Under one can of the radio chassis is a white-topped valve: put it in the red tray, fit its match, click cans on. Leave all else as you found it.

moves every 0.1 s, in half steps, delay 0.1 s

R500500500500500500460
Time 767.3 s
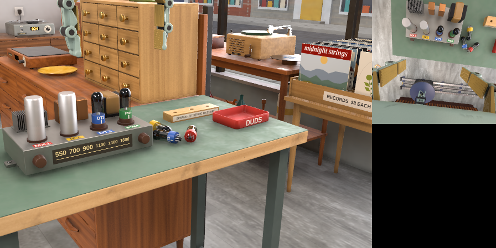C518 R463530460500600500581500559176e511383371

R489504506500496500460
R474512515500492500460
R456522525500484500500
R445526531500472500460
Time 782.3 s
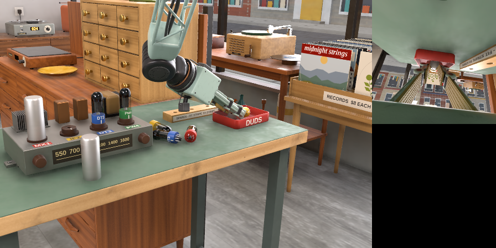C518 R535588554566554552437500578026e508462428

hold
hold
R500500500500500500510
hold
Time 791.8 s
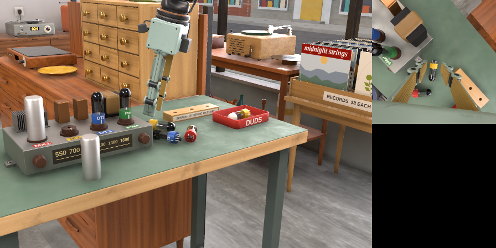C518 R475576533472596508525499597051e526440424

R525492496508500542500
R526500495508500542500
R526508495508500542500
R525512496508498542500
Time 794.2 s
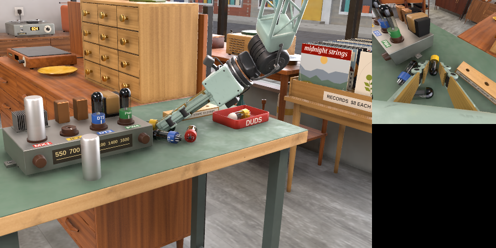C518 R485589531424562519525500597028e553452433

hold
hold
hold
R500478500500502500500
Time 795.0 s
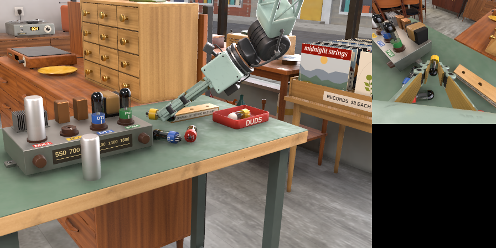C518 R485577531427565520532507594027e551441428

R492440493471522490500
R490448490471522490500
R490448490471522490500
R486450488471524490500
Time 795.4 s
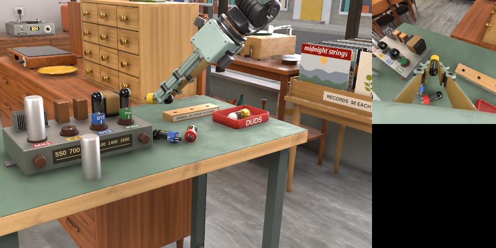C518 R483564528436575517551525582027e546429422

R482452486471524490500
R479454483471524490500
R479454481473522491500
R475460479473522491500
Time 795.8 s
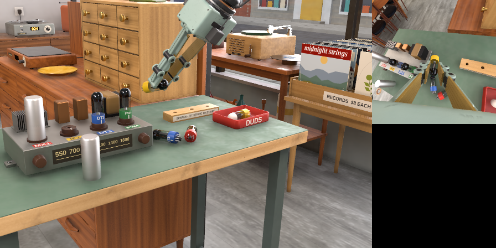C518 R479555525443582512565535568027e541422417

R471462477473524491500
R469464474471524490500
R468468472470522491500
R466472470471522492500
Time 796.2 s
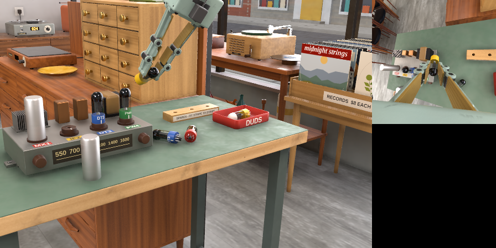C518 R473547520451587504578542546027e534419413

R462476469471522492500
R463480466473524491500
R463484466471524492500
R460486465471522492500
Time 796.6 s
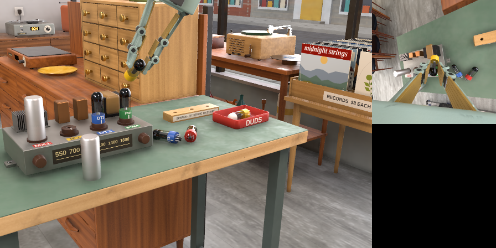C518 R465542513456590495587544522027e527419412

R461490467471522492500
R459492464470522491500
R460494465471524492500
R460496465471524492500
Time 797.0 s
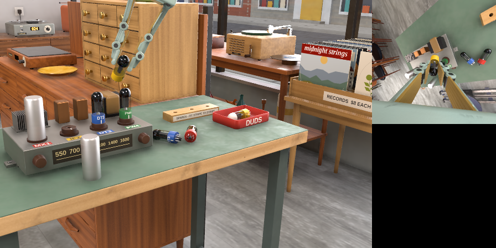C518 R456540504461590482592539494027e521423413

R459496464471522492500
R460498465471522492500
R459500464471522492500
R460502463471524492500
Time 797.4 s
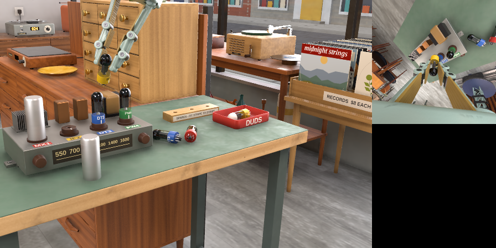C518 R447540497463588470591529471027e515429415

R460506465469524494500
R460508465471524495500
R461512467472522494500
R463518466471524492500
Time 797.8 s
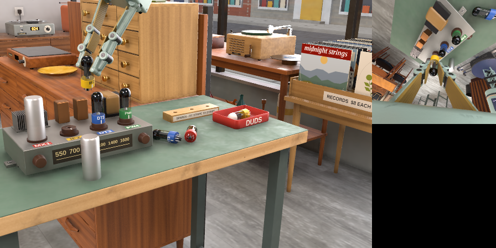C518 R439541490462584461586517453027e510436417

R464526467471524492500
R466544470473522495500
R471558477478518497500
R483558485486510498500
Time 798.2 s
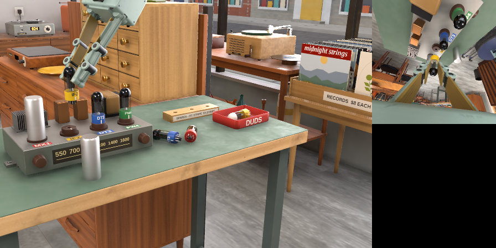C518 R431552484459577451578501437027e506446421

R493544495494504499500
R499522498
hold
hold
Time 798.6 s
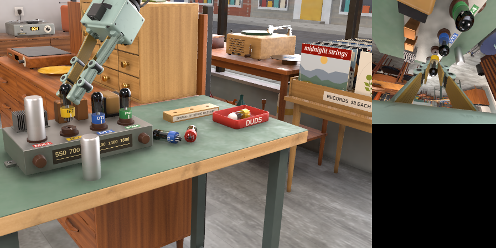C518 R431556483459576450577500436027e505450422

hold
R501504502500504500500
R501510502500506500500
R503510500501506502500
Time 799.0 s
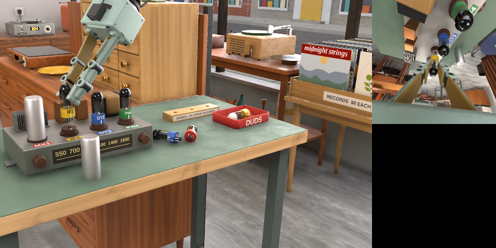C518 R431557483457576451575500434027e506449422

R502510499501506502500
R503510500
R500514500
R498516501
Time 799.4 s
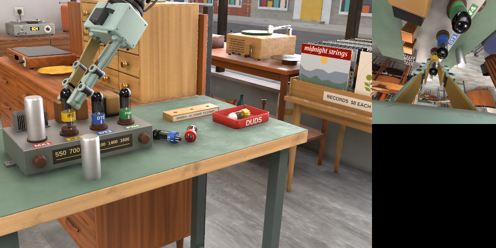C518 R431560483456576453574501432027e507448422

R498516501
R500516500
R500518500
R499518498503500498500
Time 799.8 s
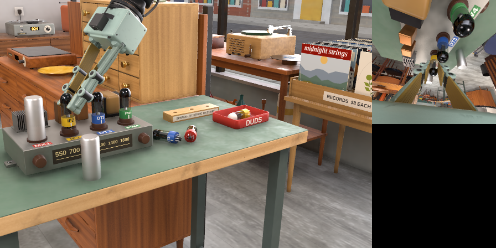C518 R431562483455576452574501432027e506450422

R498522497
R498524497505500496500
R498524497
R498522497
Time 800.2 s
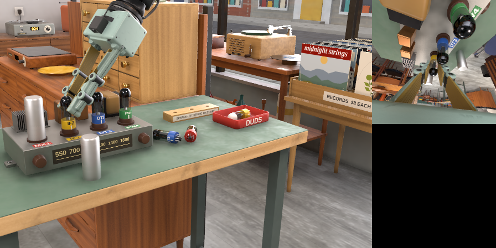C518 R431563483456577453574501432027e506450422

hold
R498522497503500495500
hold
hold
R499512498502500499500
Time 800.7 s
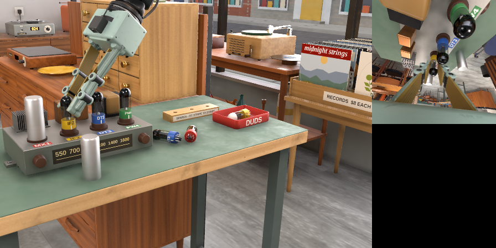C518 R431563483456577453574501432027e506449422

R500502500498500501500
R501498502
R501494502498500501500
hold
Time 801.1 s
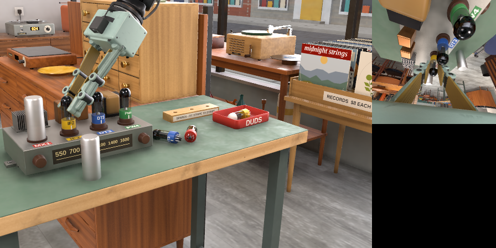C518 R431563483456576452574501432027e506450423

hold
R500496500500500500500
R500498500500500500515
hold
hold
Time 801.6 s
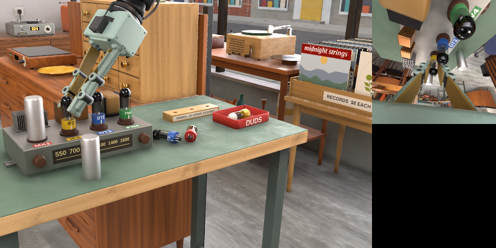C518 R431563483456576453574501432027e506450422

hold
hold
hold
hold
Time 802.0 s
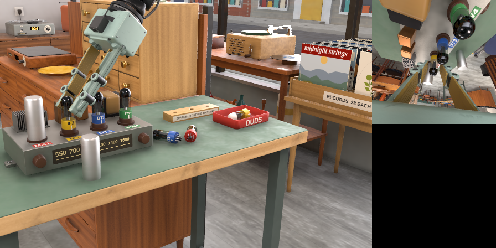C518 R431563483456576453574501432042e506450422

hold
R500480500
R500456500
R502434496503498498500
R505430491508494497516
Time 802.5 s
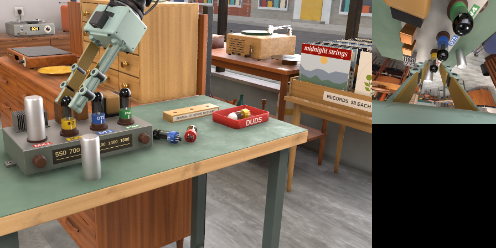C518 R431557483456576453574501432042e507445420

R511446476515488490500
R518466465523482487500
R522488454526480485500
R528502452528478483500
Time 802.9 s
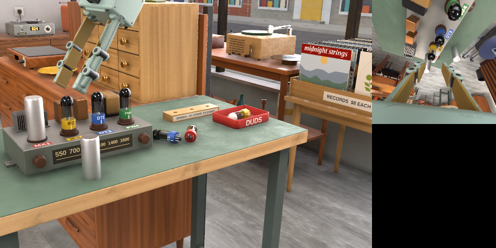C518 R434547478464584459580505440058e505427410

R527510450528478483500
R526514452528478480500
R527518453528478480500
R525520455528478480500
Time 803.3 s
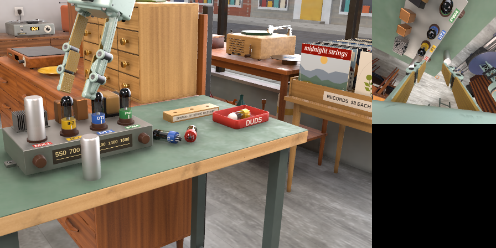C518 R441550466481595475589506455058e502410396

R524526456528478480500
R521530458526478482500
R518536465526480482500
R515540473523482484500
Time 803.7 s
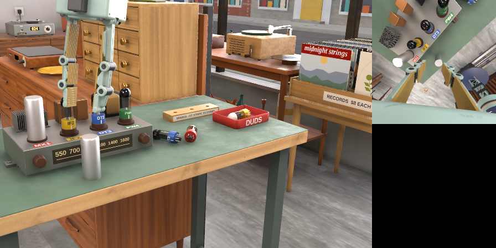C518 R446557457494600492596503471058e498399384

R508538481517488489500
R504536492508494494500
R500520497
R500508500
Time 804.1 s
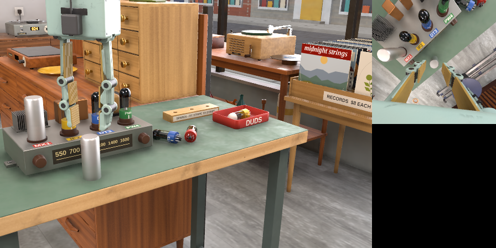C518 R447564455499600500597501476058e494399382

R500500500502500499500
hold
hold
R501514502
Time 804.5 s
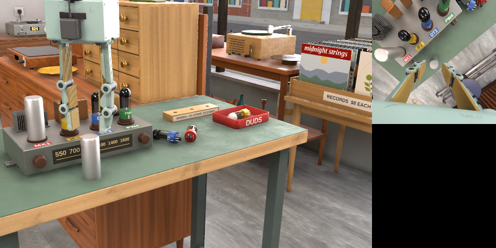C518 R446564455500600501597500477058e494399381

R501530502
R500546500
R500546500
R500538500
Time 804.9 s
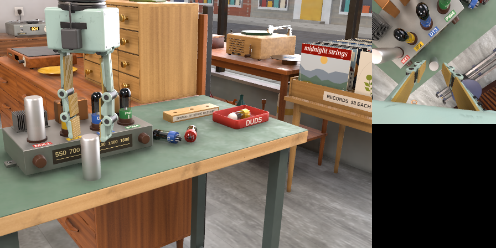C518 R447572455500600500597500477058e492404385

R500528500
R500514500
hold
hold
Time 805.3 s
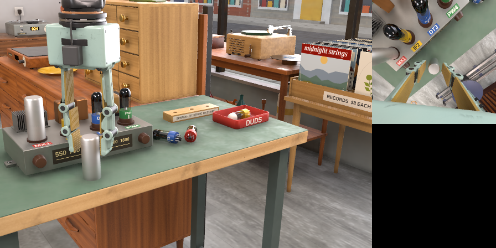C518 R447576455500600500597500477058e491406386

R500500500500500500460
R500502500500500500460
R500500500500500500460
R500500500500500500460
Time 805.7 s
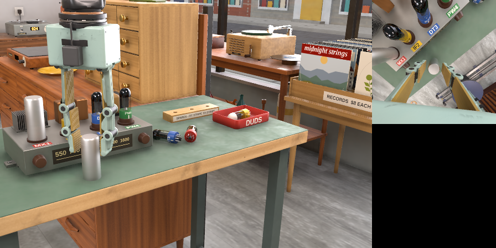C518 R447576455500600500597500477039e491406386

R500500500500500500461
R500500500
hold
hold
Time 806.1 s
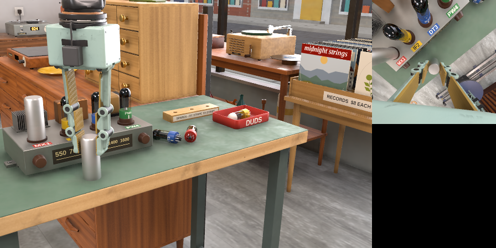C518 R447576455500600500597500477038e491406386

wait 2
R500480500
R500456500
R498428501500496500500
R495414507500492500500
